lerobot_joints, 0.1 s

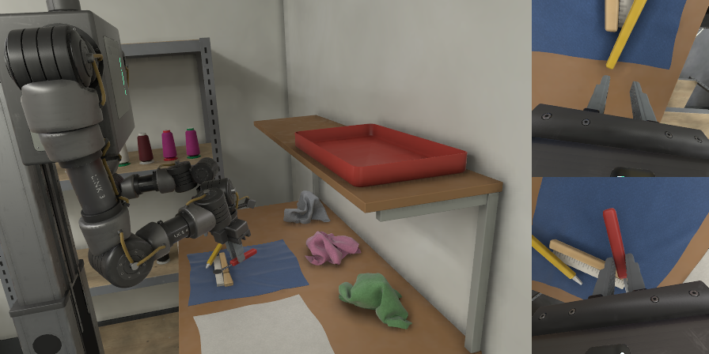R joints 2 -3 -32 100 -40 -90 36, 365 -1 67, 18 13 -97, 60 -80 0, 17. L joints -14 -2 -7 116 -14 -103 -80, 314 198 63, 0 0 -100, -99 16 0, 32. Torso joints 945. Base. Camera 258 -959 592, 20 93 -30, 97 -23 -7
{"right_j1.pos": 1.9, "right_j2.pos": -2.6, "right_j3.pos": -32.2, "right_j4.pos": 99.9, "right_j5.pos": -40.4, "right_j6.pos": -90.2, "right_j7.pos": 35.8, "right_grip.pos": 16, "left_j1.pos": -13.6, "left_j2.pos": -1.5, "left_j3.pos": -6.6, "left_j4.pos": 115.6, "left_j5.pos": -14.0, "left_j6.pos": -102.7, "left_j7.pos": -79.7, "left_grip.pos": 29, "t1.pos": 945.0, "forward.pos": 0.0, "left.pos": 0.0, "turn_left.pos": 0.0}

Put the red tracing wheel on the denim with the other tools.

{"right_j1.pos": -0.8, "right_j2.pos": -5.5, "right_j3.pos": -23.8, "right_j4.pos": 100.9, "right_j5.pos": -46.4, "right_j6.pos": -90.8, "right_j7.pos": 24.8, "right_grip.pos": 11, "left_j1.pos": -13.4, "left_j2.pos": -1.5, "left_j3.pos": -6.9, "left_j4.pos": 115.2, "left_j5.pos": -14.6, "left_j6.pos": -102.5, "left_j7.pos": -80.6, "left_grip.pos": 29, "t1.pos": 945.0, "forward.pos": 0.1, "left.pos": 0.0, "turn_left.pos": 0.0}
